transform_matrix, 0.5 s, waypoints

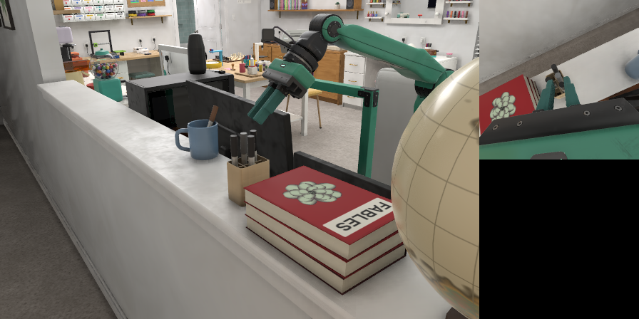R 478 -118 173, 67 -17 -72, -24 -97 0, 19. Camera 950 501 389, -53 -77 -37, -82 58 -4
matrix: 0.700 -0.239 0.673 0.478 -0.172 -0.971 -0.166 -0.118 0.694 0.000 -0.720 0.173; gripper: 0.019

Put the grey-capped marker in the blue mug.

matrix: 0.698 -0.238 0.676 0.509 -0.174 -0.971 -0.162 -0.124 0.695 -0.004 -0.719 0.141
